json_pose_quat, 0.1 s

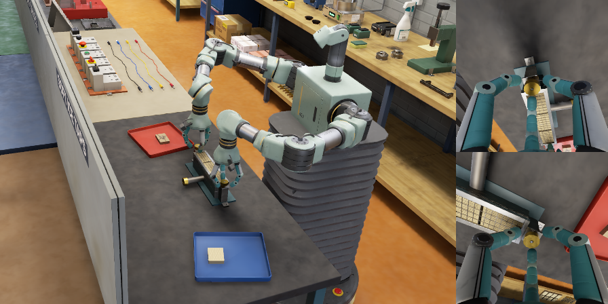R 505 -124 89, 0 0 -100, -2 -100 0, 42, tips 0 -29 146, 25 14 147, -25 15 146. L 491 138 91, 0 0 -100, 94 34 0, 42, tips 0 29 146, 25 -14 146, -25 -15 146. Base. Camera 1085 1528 1109, -34 -79 -51, -93 35 7
{"right": {"position": [0.505, -0.124, 0.089], "rotation": [0.000, 1.000, -0.011, 0.000], "gripper": 0.042, "thumb": [0.000, -0.029, 0.146], "index": [0.025, 0.014, 0.147], "middle": [-0.025, 0.015, 0.146]}, "left": {"position": [0.491, 0.138, 0.091], "rotation": [0.002, 0.577, 0.817, 0.000], "gripper": 0.042, "thumb": [0.000, 0.029, 0.146], "index": [0.025, -0.014, 0.146], "middle": [-0.025, -0.015, 0.146]}, "base": [0.000, 0.000, 0.000]}

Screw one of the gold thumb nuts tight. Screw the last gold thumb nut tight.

{"right": {"position": [0.504, -0.125, 0.090], "rotation": [0.000, 0.958, 0.286, -0.001], "index": [0.025, 0.014, 0.146], "middle": [-0.025, 0.014, 0.146]}, "left": {"position": [0.490, 0.137, 0.090], "rotation": [0.001, 0.308, 0.951, 0.000], "index": [0.024, -0.014, 0.147]}}
